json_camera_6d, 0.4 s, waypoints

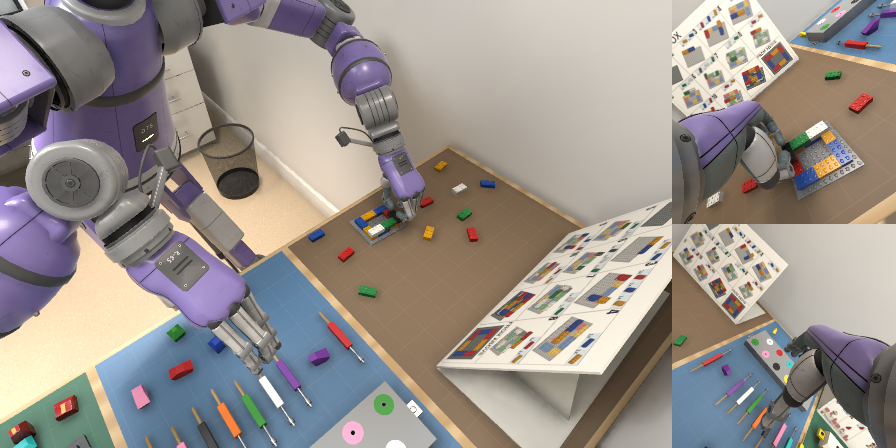R -124 116 478, 4 66 75, 85 37 -37, 96, tips 15 -12 123, 21 106 124, 4 106 125, -13 107 122. L 128 -22 854, 3 66 75, -54 -62 57, 3, tips 18 -34 107, 19 -60 108, 7 -43 74, -10 -40 66. Base. Camera 655, -4 -66 -75
{"right": {"position": [-0.124, 0.116, 0.478], "rotation": [0.520, -0.650, 0.554, 0.853, 0.369, -0.369], "gripper": 0.096, "thumb": [0.015, -0.012, 0.123], "index": [0.021, 0.106, 0.124], "middle": [0.004, 0.106, 0.125], "ring": [-0.013, 0.107, 0.122]}, "left": {"position": [0.128, -0.022, 0.854], "rotation": [-0.840, 0.422, -0.339, -0.541, -0.617, 0.572], "gripper": 0.003, "thumb": [0.018, -0.034, 0.107], "index": [0.019, -0.060, 0.108], "middle": [0.007, -0.043, 0.074], "ring": [-0.010, -0.040, 0.066]}, "base": [0.000, 0.000, 0.000]}

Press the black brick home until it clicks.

{"right": {"position": [-0.124, 0.116, 0.479], "rotation": [0.520, -0.650, 0.554, 0.853, 0.368, -0.369], "gripper": 0.096, "thumb": [0.015, -0.012, 0.123], "index": [0.021, 0.106, 0.124], "middle": [0.004, 0.106, 0.125], "ring": [-0.013, 0.107, 0.122]}, "left": {"position": [0.128, -0.011, 0.869], "rotation": [-0.836, 0.428, -0.344, -0.548, -0.613, 0.569], "gripper": 0.003, "thumb": [0.018, -0.034, 0.107], "index": [0.019, -0.060, 0.108], "middle": [0.006, -0.043, 0.074], "ring": [-0.010, -0.040, 0.066]}, "base": [0.000, 0.000, 0.000]}
